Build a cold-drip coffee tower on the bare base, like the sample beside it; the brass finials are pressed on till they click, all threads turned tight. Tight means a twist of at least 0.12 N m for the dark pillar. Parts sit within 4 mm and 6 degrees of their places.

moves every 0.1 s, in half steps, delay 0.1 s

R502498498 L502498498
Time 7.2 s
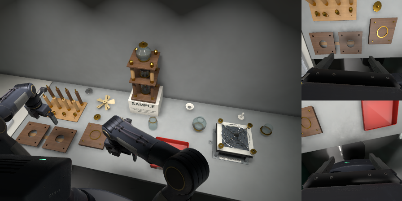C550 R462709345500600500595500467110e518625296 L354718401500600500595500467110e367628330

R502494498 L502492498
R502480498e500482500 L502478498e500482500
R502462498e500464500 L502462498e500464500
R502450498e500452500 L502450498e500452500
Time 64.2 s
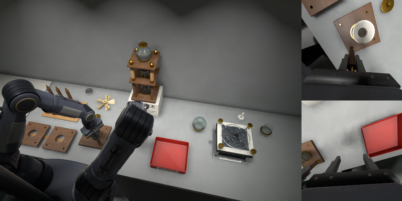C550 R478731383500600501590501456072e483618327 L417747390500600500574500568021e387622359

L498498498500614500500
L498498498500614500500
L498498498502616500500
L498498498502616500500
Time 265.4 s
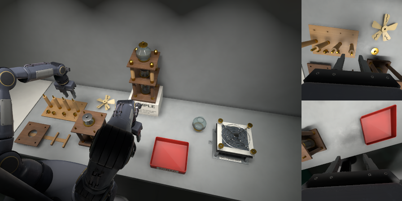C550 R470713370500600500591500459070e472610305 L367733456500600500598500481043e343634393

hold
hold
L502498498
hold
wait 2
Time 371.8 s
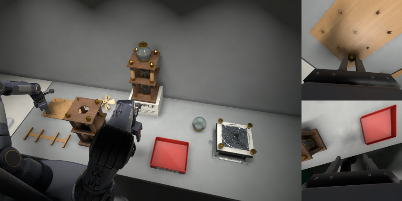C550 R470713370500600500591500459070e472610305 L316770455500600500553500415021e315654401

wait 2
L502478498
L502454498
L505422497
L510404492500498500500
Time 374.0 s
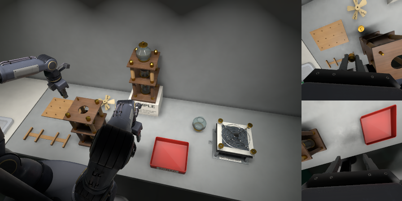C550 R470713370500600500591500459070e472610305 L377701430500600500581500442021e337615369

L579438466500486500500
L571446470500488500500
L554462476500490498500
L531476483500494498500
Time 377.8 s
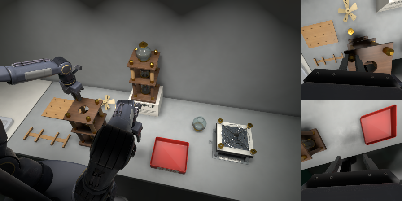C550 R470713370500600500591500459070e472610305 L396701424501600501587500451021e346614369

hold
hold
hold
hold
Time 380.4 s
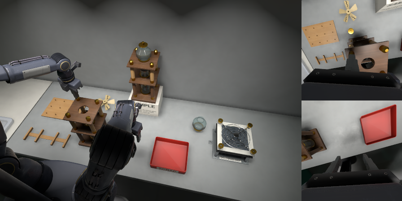C550 R470713370500600500591500459070e472610305 L396696423500600501587500451000e345614368

hold
hold
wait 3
R518504506500502500503 L496504499
R542510513500506500507 L496480499498502500500
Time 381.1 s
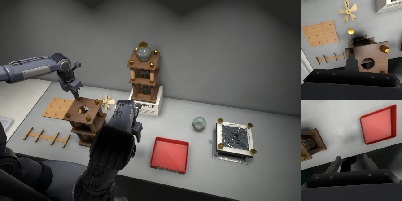C550 R470713370500600500591500459070e472610305 L396696423500600501587500451000e346614368

R571518523500512500500 L496446501498510500500
R592524529500516500511 L493420497498526498510
R604528532500516500500 L487440497493556497508
R606528534500516498505 L479474498489582496512
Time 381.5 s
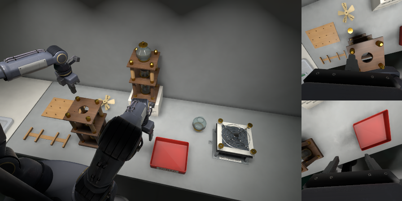C550 R486718375499600500587500451082e476612312 L395685423500600499580499441000e344613367

R606528534502516498500 L474496502487598495500
R606528534502516498504 L471502500486604491511
R604528532502516500500 L473504498487602489500
R604528534500516500505 L473506500486602485506
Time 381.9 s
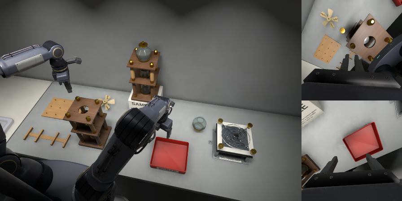C550 R508724383500600500581500441091e484617323 L390684424501599489524489404017e340615370

R606528534500516500500 L476506501488604482500
R604528534500516498505 L473506500487602480505
R606530534502518498500 L473504498489602478500
R602528535502516498504 L473504500488600476505
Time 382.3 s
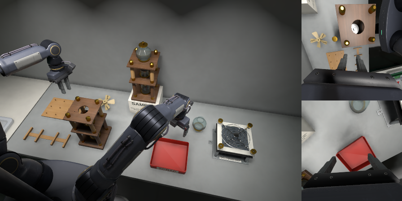C550 R530730390500600499573500432101e494627333 L385686424502598479452482414028e335618375

R600526533502516500500 L475504499488598474500
R587522530500514500500 L476504501488590474500
R562516519500510498500 L480504500490574475500
R539510512502506498500 L481504498493560479503
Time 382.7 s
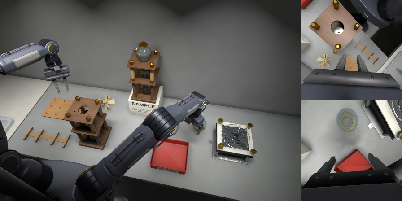C550 R550736397499600499565500424105e503642342 L380687425502595470407491464033e331622380

R517502504 L487500497497540484500
L491500498498526490500
L496500499
hold
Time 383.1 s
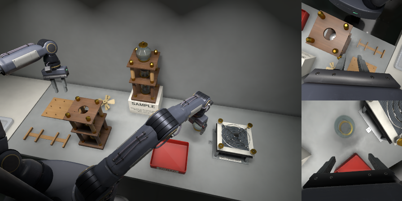C550 R554737398500600500564500423105e505647345 L378687425503594466401499490036e329624382

L498500498500500500500
hold
B501499500
B509496500
B522489499
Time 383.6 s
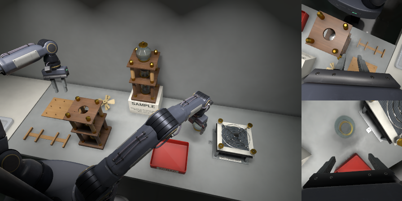C550 R554736399500600500564500423105e505647345 L378687425503594466400500490036e329625382

B535482499
R503504505 B542478499
B539480499
L497496495 B528485499
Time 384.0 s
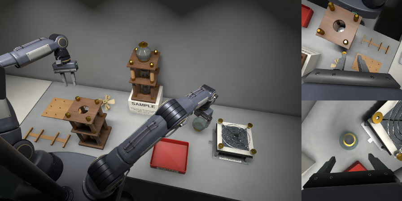C550 R565737411500600500564500423105e514647355 L389687438503594466400499490036e338625393

B513493500
hold
hold
hold
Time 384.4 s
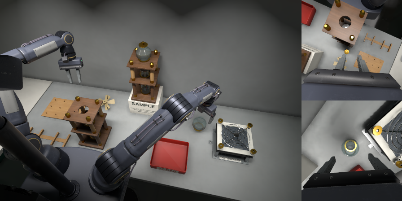C550 R568736415500600501564500423105e519646361 L393687441503594466400499490036e343624399

hold
hold
hold
hold
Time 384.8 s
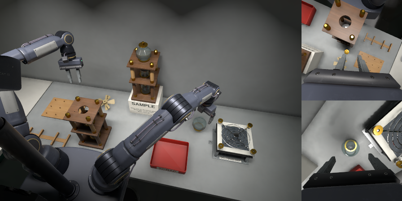C550 R568737415500600500564500423105e519647361 L393687442503594466400499490036e343625399

hold
hold
R501508504 L500518498
R502520508 L503542497
R502524510 L506572499
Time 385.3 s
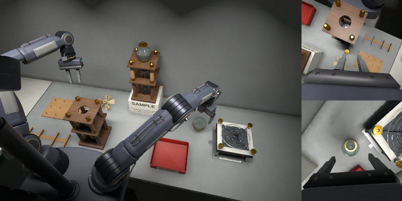C550 R568737415500600500564500423105e520647362 L393688442503594466400500490036e343625400

R500518508 L510594500
R499508504 L510608500
L512612499
L512608499
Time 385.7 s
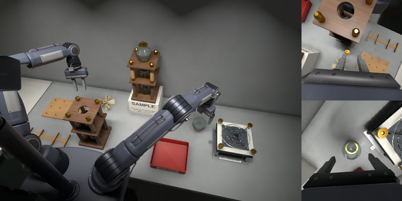C550 R569741417500600500564500423105e520651364 L395707442502594466400499491036e344629405

L512608497
L512610497
L512606499
L512610499
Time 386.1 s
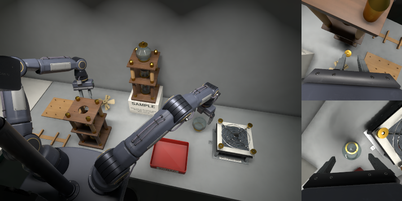C550 R569741417500600500564500423105e520651364 L398729442503594466400499490036e347638413

L512610499500500498500
L510598500
L508586500
L506564499
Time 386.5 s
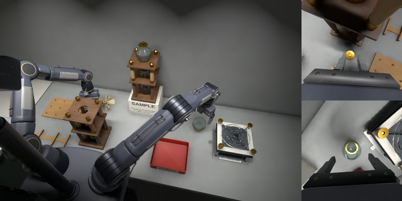C550 R569741417500600500564500423105e520650364 L401751442503594465400500491036e351650421

L504540499
L500518500502500500500
hold
hold
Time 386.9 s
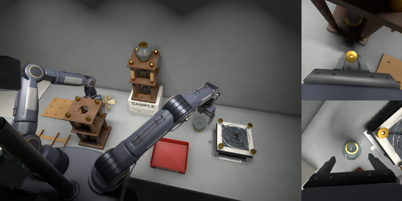C550 R569741417500600500564500423105e520650364 L402762442503594465400500491036e353656424

hold
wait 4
R500512500
R500528500
R498554498
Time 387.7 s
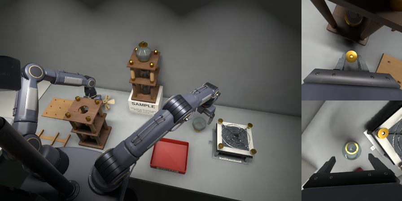C550 R569742418500600500564500423105e521651364 L402761442503594466400500491036e353656424

R498570498
R498572498
R498558498
R497538497
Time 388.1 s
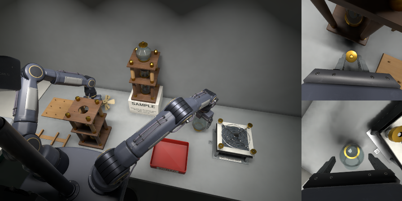C550 R569755418500600500564500423105e523658367 L402762442503594466400500491036e353656424

R500522498
R500510498
hold
hold
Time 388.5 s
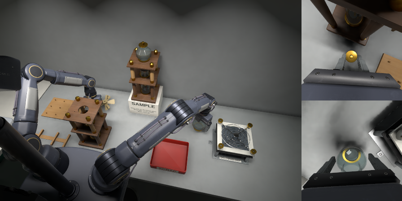C550 R569762418500600500564500423105e524662368 L402761442503594466400500491036e353656424

R498496498500500500460
R498496498500500500460
R498496498500500500460
hold
R498498498500500500460
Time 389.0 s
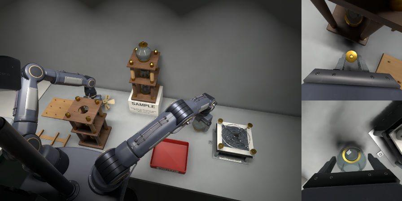C550 R569761418500600500564500423094e524662368 L402761442503594466400500491036e353656424

R498498498500500500460
R498498498500500498490
R498498498500500498490
R498498498500500500490
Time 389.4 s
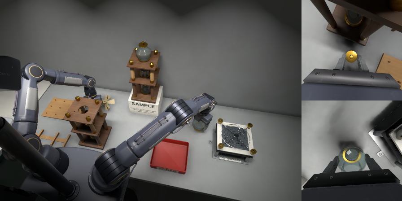C550 R569761418500600500564500423081e523662368 L402761442503594466400500491036e353656424

hold
hold
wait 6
L500516500
L498532502
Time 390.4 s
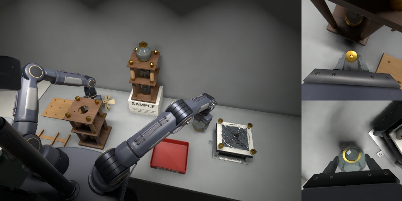C550 R569761418500600500564500423081e524662368 L402761442503594466400500491036e353656424

L498536500
L498528500
L500514498
L498504498
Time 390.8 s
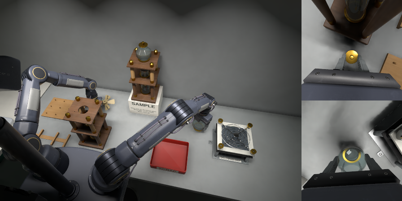C550 R569761418500600500564500423081e524662368 L402768443503594466400500491036e355661426

hold
L498498498500500500464
hold
hold
hold
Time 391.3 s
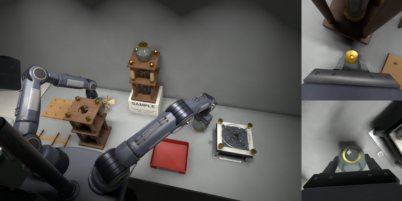C550 R569761418500600500564500423081e524662368 L402769443503594466400500491036e355661426

hold
hold
hold
hold
R498476498 L498480498
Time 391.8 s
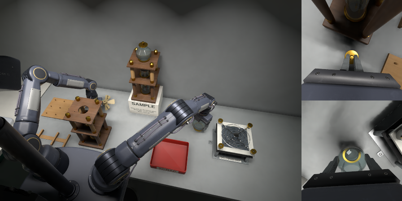C550 R569761418500600500564500423081e524662368 L402768443503594466400500491013e355661426

R496452499 L498458498
R482420500500498500500 L492428502502492500500
R462408496500494500500 L480414504504480501500
R432416497500488500500 L457430512509452504500
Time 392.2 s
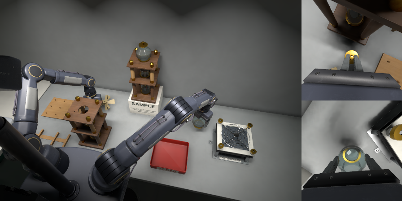C550 R567751418500600500565500424081e522656366 L402759443504594467401500487013e353656424

R405434495500484500500 L436456516512426508500
R390448496500482500500 L425476521512410506500
R390450496500480500500 L423478523509406502500
R390450496500480500500 L423478523506406499500
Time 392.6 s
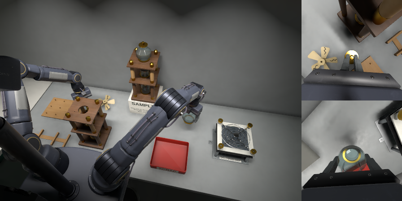C550 R548738417501600500573500432081e513639361 L389750447515597479421499438013e343642415

R390448496500480500500 L423476523503404495500
R392450495498482502500e463454471 L427478522500410492500
R390450496498482502500e465460471 L431480522498416490500
R392450495500482500500 L444482517498432490500
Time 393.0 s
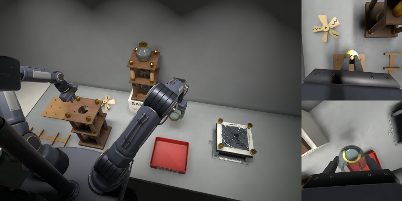C550 R526728416500600500582500443081e504626355 L374745452528596495477502403013e333634406

R392450495500482500500 L456486512498446490500
R392450495500482500500 L469490509498462492500
R390450496500480502500 L480494504499476494500
R392450495500480502500 L492494502
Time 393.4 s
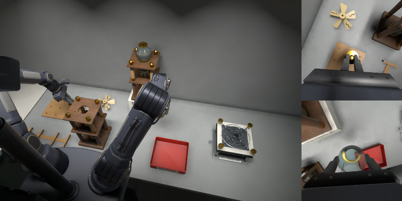C550 R503718415501600500589499454081e496619349 L365743454534594505512501401013e327632400

R392452495498480500500 L498496498
R394452495498482500500
R392450495500482500500 L502500498500500500500
R398452494500482502500
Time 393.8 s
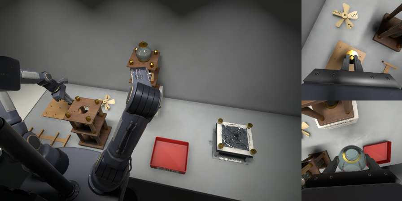C550 R481708414501600500594499467081e490614345 L365743455534594505515500401013e326631400

R409458496500484502500 L500498498
R432468497500488502500
R458480497500492500500
R481490498 L502498498
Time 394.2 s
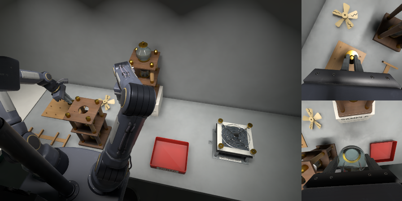C550 R464701413500600500597500476081e486612344 L364743455534594505515500401013e326631400

hold
hold
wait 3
R503498497 L502498498
hold
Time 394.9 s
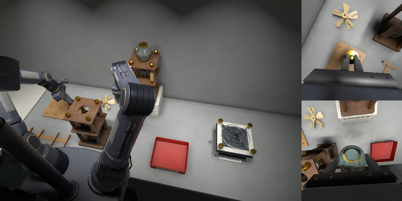C550 R463700413500600500597500477081e486612344 L365743455534594505515500401013e326631400

hold
L502498498
hold
B499501500
B492505500
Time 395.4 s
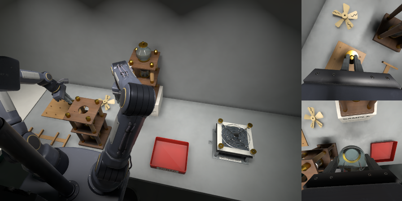C550 R463700413500600500597500477081e486612344 L365743455534594506515500401013e326631400

B479513500
R496496493 B466521500
B459524500
B463522500
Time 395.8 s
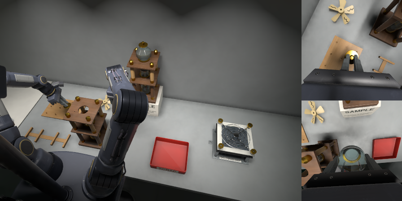C550 R455700405500600500597500477081e480612337 L357743446534594505515500401013e320631393

B473516500
hold
hold
hold
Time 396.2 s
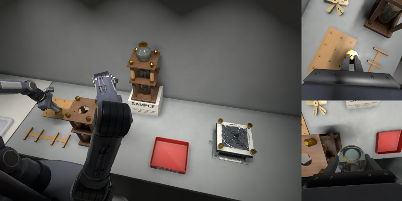C550 R447700397501600500597499478081e471612328 L349743438534594506515500401013e311632384

hold
L497496495500500500500
hold
hold
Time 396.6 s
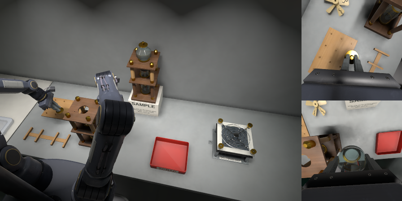C550 R448700397500600500597500477081e471612328 L350743439534594505515500401013e311631384

hold
R490482500
R476462501
R457438508
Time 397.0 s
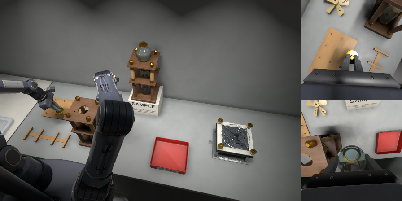C550 R447698398500600500597500477081e471612328 L350743439534594505515500401013e311631384

R439422512
R421426515
R410440518
R398464521
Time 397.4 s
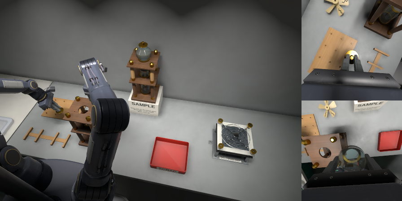C550 R433684401500600500597500477081e468612330 L350743439534594505515500401013e311631384

R394486522
R402510520
R416522517
R443526511
